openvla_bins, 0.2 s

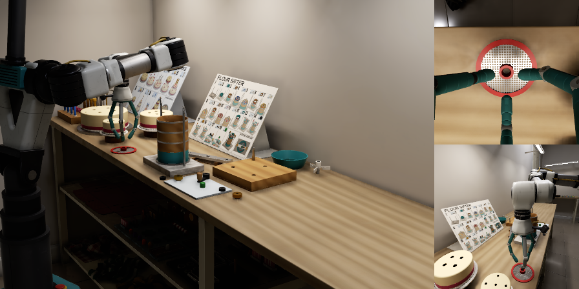R -369 -30 2443, 0 97 26, -4 -26 96, 36, tips 0 -24 199, 21 12 200, -21 12 200. Base. Camera 674, 0 -96 -26

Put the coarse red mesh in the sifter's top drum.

128 136 130 128 128 128 52 128 128 128 128 128 128 128 128 128 128 128 128
